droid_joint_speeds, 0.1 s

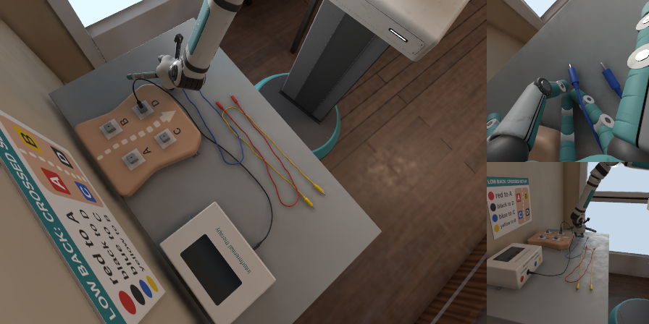R joints 23 69 87 -74 44 -36, 525 -384 23, -15 -66 -73, 17 71 -68, 7, tips 0 -11 147, 113 -37 129, 7 9 147, -8 9 147, -113 -36 129. Torso joints 760. Base. Camera 828 105 804, -29 -10 -95, -64 76 11

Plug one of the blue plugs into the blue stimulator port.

[0.02, -0.03, 0.03, 0.05, -0.08, -0.11, 0.95, 0.000, -0.015, 0.000, 0.000, 0.000, 0.000, 0.009, 0.012, 0.002, -0.008, 0.013, 0.001, 0.000, 0.000, 0.000, 0.000, 0.000, 0.000, 0.00]
